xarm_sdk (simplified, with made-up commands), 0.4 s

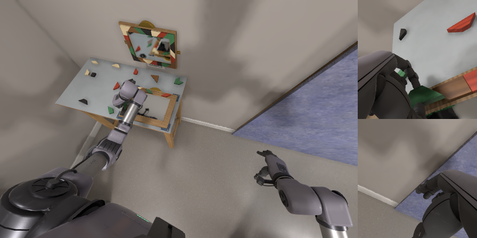R 396 -305 140, 0 0 -100, 100 0 0, 96, tips 15 -12 123, 26 105 124, 5 106 125, -16 106 122, -40 102 103. L 434 524 37, 0 -1 -100, 35 -94 1, 13, tips 16 -26 108, 22 -63 110, 5 -45 63, -12 -43 56, -28 -40 51. Base. Head 25 67. Camera 213 25 757, 35 17 -92, 42 -91 0
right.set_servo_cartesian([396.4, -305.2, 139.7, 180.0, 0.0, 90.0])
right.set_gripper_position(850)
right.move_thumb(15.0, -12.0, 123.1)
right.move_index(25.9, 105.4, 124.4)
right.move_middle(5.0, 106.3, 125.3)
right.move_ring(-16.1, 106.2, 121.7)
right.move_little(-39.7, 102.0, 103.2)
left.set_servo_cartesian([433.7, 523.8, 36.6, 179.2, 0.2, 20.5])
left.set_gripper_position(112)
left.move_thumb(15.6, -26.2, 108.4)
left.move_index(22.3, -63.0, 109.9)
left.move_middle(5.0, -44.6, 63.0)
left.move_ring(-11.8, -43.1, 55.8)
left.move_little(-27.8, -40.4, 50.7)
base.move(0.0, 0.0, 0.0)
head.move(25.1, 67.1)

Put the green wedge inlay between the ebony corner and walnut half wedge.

right.set_servo_cartesian([396.2, -305.0, 139.6, 180.0, 0.0, 90.0])
left.set_servo_cartesian([433.9, 522.0, 20.7, 174.7, 1.2, 19.9])
left.set_gripper_position(0)
left.move_thumb(17.7, -37.3, 104.4)
left.move_index(21.3, -51.1, 103.1)
left.move_ring(-11.7, -43.2, 55.8)
left.move_little(-27.6, -40.4, 50.6)
base.move(-0.1, -0.1, 0.0)
head.move(25.0, 67.0)
